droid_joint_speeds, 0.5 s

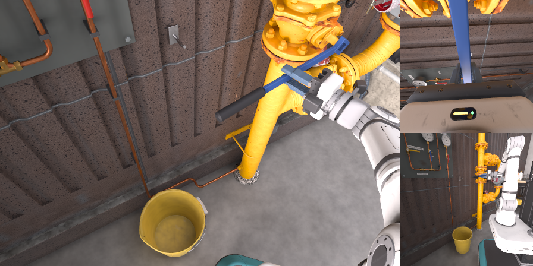R joints 96 -1 123 -81 -69 144, 216 -472 1033, 87 -48 -7, -9 -1 -100, 22. Torso joints 244. Camera 284 79 1568, 13 -52 -84, -96 -28 2

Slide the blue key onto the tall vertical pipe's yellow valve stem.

[-0.01, 0.00, -0.01, 0.00, 0.00, 0.01, 1.00, 0.000]
